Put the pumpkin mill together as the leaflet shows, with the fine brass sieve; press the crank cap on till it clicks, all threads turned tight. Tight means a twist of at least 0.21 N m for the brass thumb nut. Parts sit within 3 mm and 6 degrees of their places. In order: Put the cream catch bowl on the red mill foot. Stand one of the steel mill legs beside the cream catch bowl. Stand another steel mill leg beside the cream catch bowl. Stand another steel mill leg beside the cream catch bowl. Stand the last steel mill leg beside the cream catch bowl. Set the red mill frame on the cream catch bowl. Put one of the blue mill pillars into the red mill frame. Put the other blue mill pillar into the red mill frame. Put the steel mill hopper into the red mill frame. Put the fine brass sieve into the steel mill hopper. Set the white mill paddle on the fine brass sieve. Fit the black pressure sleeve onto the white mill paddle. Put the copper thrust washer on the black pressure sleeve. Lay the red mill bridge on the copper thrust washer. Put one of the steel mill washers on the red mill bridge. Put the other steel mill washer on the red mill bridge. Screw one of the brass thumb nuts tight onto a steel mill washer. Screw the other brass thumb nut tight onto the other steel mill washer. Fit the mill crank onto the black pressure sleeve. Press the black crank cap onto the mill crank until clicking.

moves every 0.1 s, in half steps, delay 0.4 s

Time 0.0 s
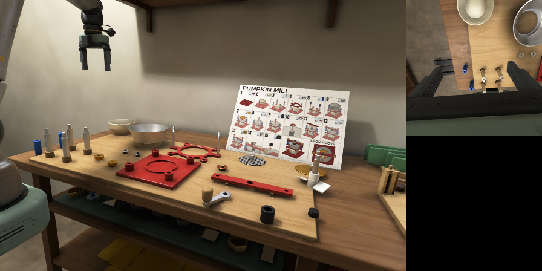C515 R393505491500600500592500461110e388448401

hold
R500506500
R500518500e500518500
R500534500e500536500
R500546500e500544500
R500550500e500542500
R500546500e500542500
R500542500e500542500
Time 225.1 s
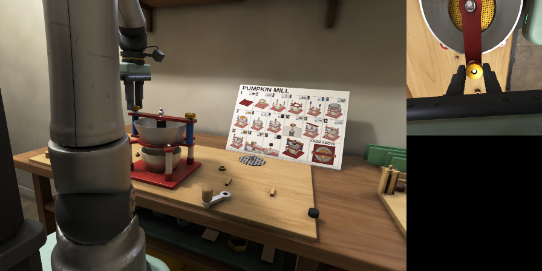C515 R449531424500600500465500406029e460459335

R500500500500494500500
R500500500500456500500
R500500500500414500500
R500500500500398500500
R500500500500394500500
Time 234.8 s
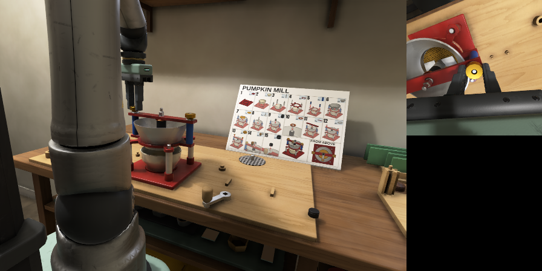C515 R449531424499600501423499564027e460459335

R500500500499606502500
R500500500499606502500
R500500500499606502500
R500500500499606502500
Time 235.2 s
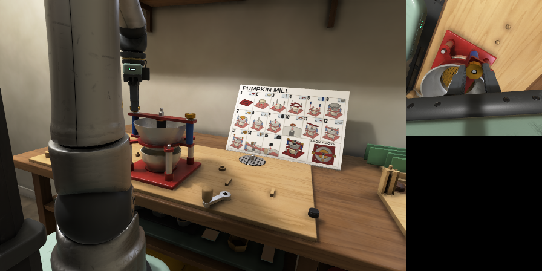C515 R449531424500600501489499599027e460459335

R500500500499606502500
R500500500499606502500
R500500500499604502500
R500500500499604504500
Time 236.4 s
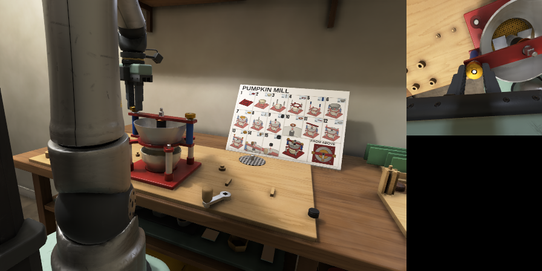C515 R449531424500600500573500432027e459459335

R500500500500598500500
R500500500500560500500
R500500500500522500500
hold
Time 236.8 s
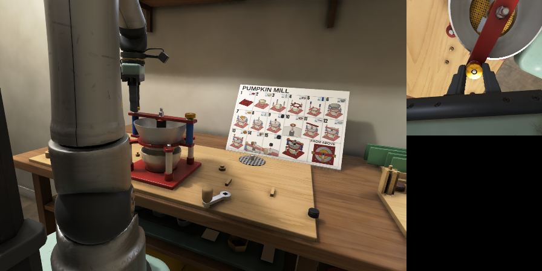C515 R449531424500600500501500400027e460459335

hold
R500500500500498500515
hold
hold
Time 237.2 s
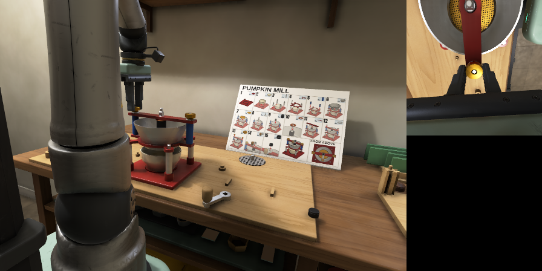C515 R449531424500600500464500407027e460459335

hold
R500500500500494500500
R500500500500458500500
R500500500500418500500
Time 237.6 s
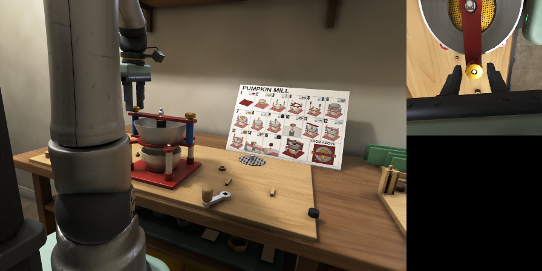C515 R449531424500600500465500406042e460459335

R500500500502400501500
R498500499502398501500
R498500499500396500500
R500500500501398498500
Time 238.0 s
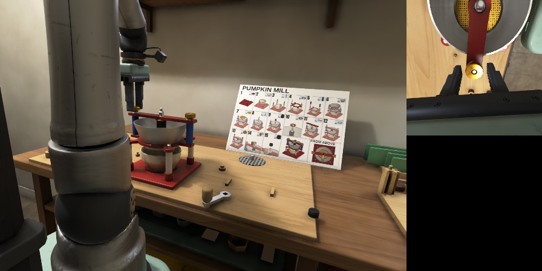C515 R449531424500600500487500401042e460459335

R502500501501398498500
R500500500500398500500
R499500502500398500500
R500500500500396500500
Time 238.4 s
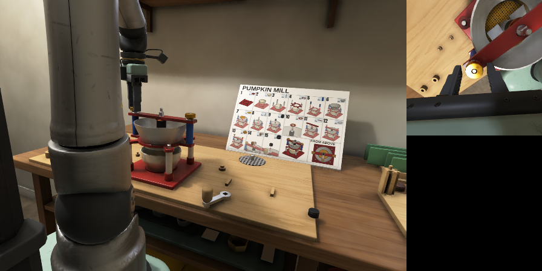C515 R449532424499600501561501421042e460459335

R500500500501396498500
R500500500501398498500
R500500500500398500500
R500500500500398500500
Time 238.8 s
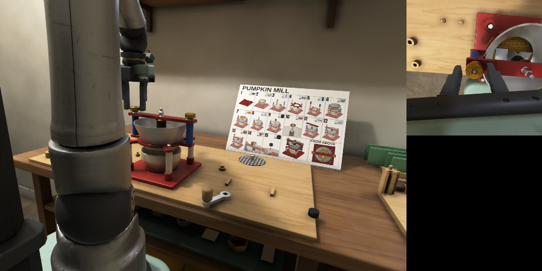C515 R449531424499600501599501487042e460459335

R500500500500398500500
R500500500500398500500
R500500500502398499500
R501500498502398499500
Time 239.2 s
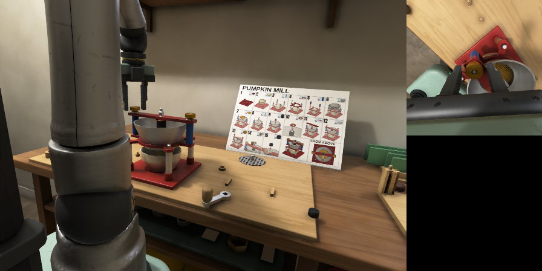C515 R449532424499600500579500561042e460459335

R501500498500398500500
R499500502500404500500
R499500502500440500500
R500500500
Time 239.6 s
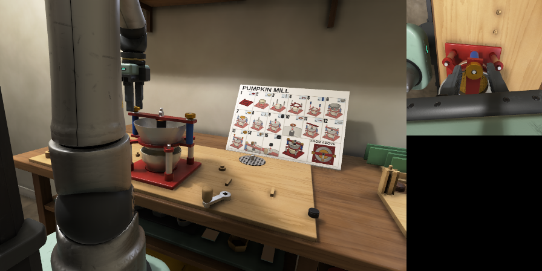C515 R449531424500600501513499599042e460459335

R500500500500498500500
R501500498500500500460
R500500500500500500460
R500500500500500500473
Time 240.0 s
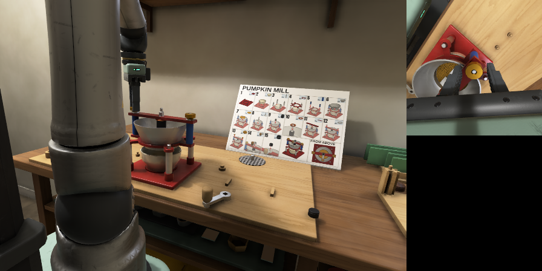C515 R449532424499600500459500591042e460459335

hold
R500500500500508500500
R500500500500546500500
R500500500500586500500
R500500500500602500500
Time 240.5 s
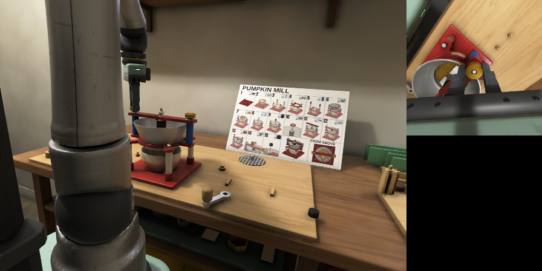C515 R449531424499600500458500591027e460459335

R500500500500604500500
R500500500500606500500
R500500500499606502500
R500500500499606502500
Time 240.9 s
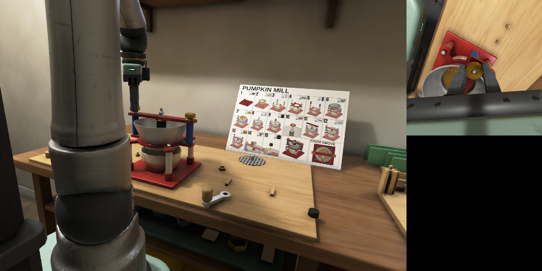C515 R449531424499600500491500600027e460459335

R500500500499606502500
R500500500499606502500
R500500500499606502500
R500500500499606502500
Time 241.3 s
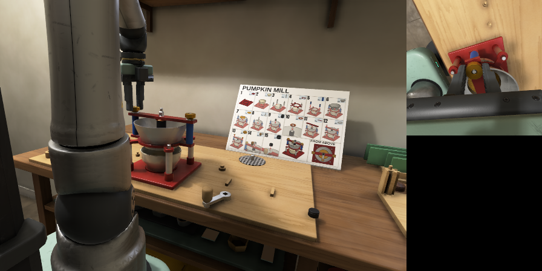C515 R449532424500600501566500575027e460459335

R500500500499606502500
R498500499499604502500
R498500499499604502500
R498500499501606502500
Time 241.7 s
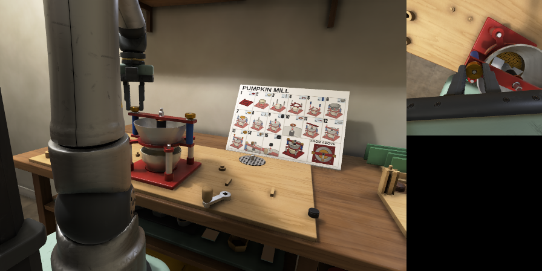C515 R449532424500600501600500504027e460459335

R498500499501606502500
R498500499501606502500
R498500499501606502500
R498500499501606502500
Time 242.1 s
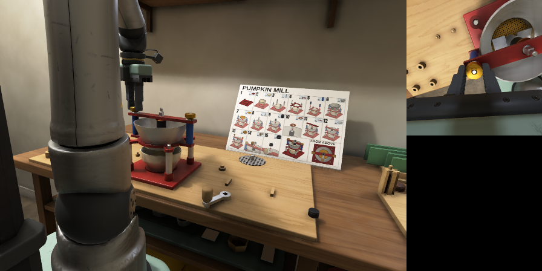C515 R450532424501600500573500431027e459459335

R498500499501598502500
R498500499501560502500
R498500499501522502500
hold
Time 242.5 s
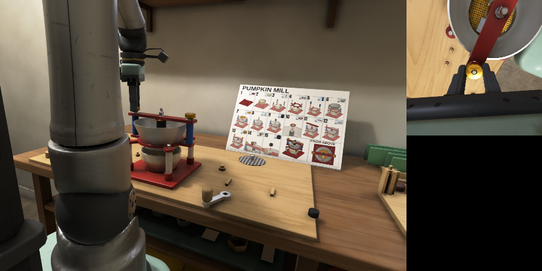C515 R450532424501600500500500400027e459459335

hold
R498500499500516500500
R498500499500530500500
R498500499500532500500
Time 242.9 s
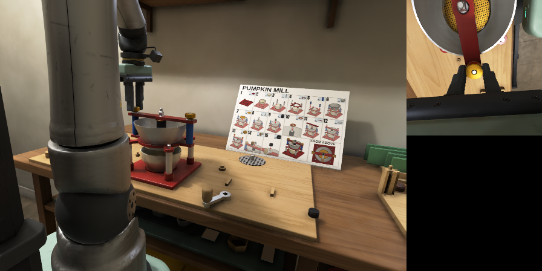C515 R450532424500600500454500411027e459459335

R500500500500528500500
R500500500500516500500
hold
hold
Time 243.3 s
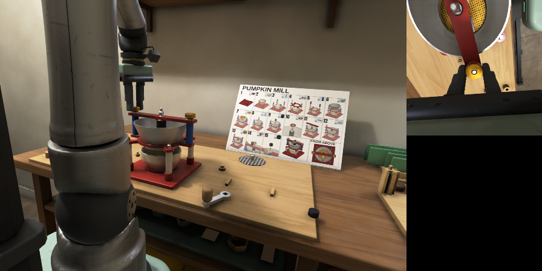C515 R450532424500600500444500417027e459459335

R498500499500502500516
hold
R500500500
hold
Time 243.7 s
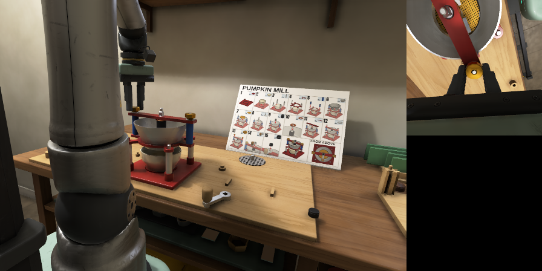C515 R450532424500600500435500424027e459459335

R502492501
R500476500
R500474500
hold
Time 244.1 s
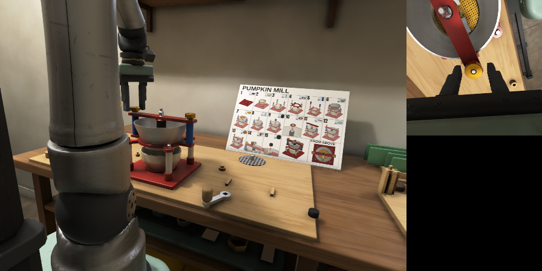C515 R449532424500600500434500424043e459459335

hold
Re488500499
hold
hold
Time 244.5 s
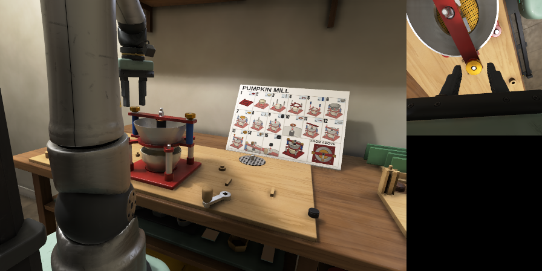C515 R449528424500600500434500425043e459459335

Re488500497
hold
hold
Re488500499
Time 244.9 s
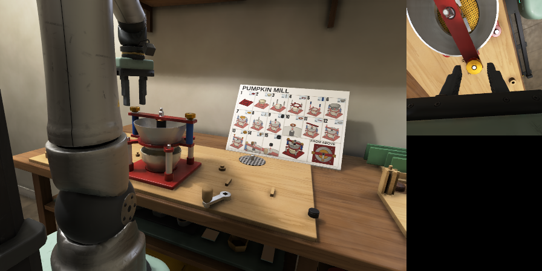C515 R450528424500600500434500425043e457459334

hold
Re484502498
hold
Re484502498
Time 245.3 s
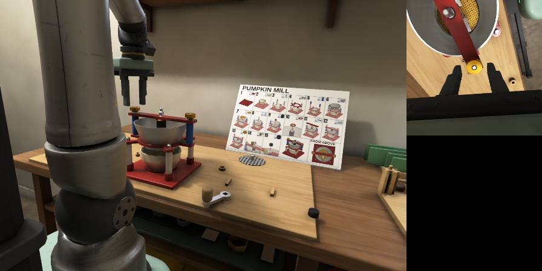C515 R449528424500600500434500425043e456459334

Re480502499
R500498500500500500505
R505480495500490500500e479502492
R516460488500478500500e475502485
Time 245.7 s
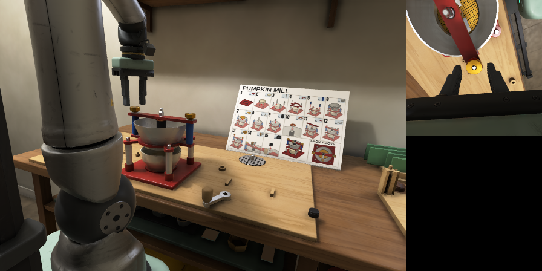C515 R449528424500600500434500425043e453459334

R530456473500470500500
R548464459500468500500
R563476445500468500500
R572486435500466500500
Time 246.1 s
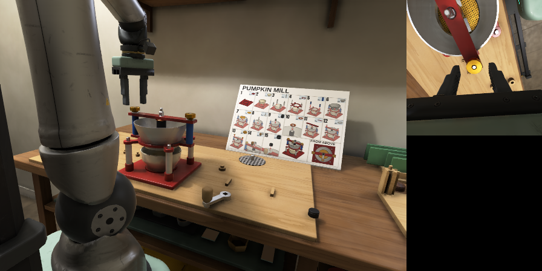C515 R450526424500600500437500423048e449460333

R575498429500466500500
R579508430500468500500
R580520435498468499500
R579528437499466498500
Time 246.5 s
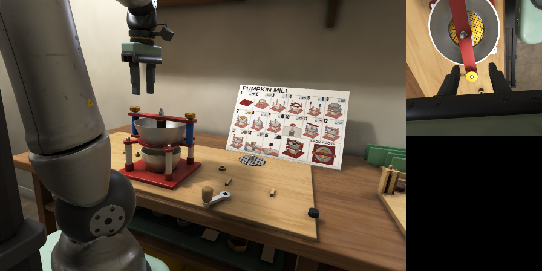C515 R460518415500600501457501410048e442461326

R580536441499466498500
R579544445498468499500
R577554453498468499500
R576560456501468498500
